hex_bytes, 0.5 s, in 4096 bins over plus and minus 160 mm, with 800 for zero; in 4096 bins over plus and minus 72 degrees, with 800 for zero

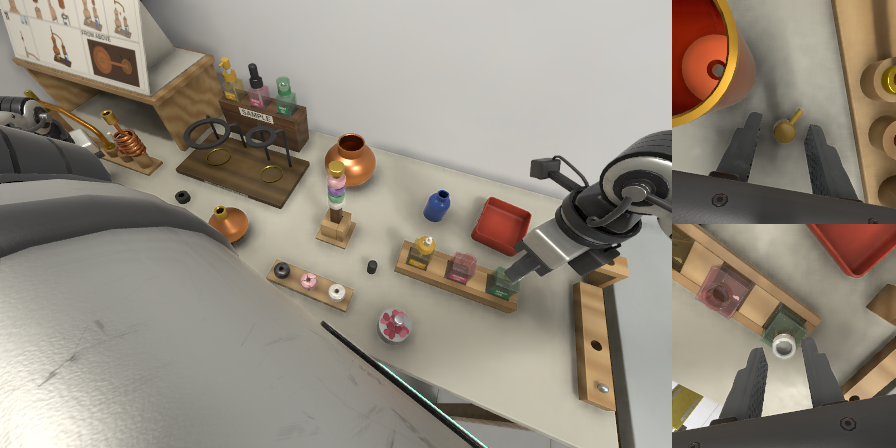R 290 393 174, 0 100 0, 89 0 45, 31. L -569 485 443, -21 95 22, 73 0 68, 38. Base. Head 37 57. Camera 502, 0 84 54, 100 0 0

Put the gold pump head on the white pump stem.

8017FF7F9800800800B877FF80180080A80A803E66800800800800800
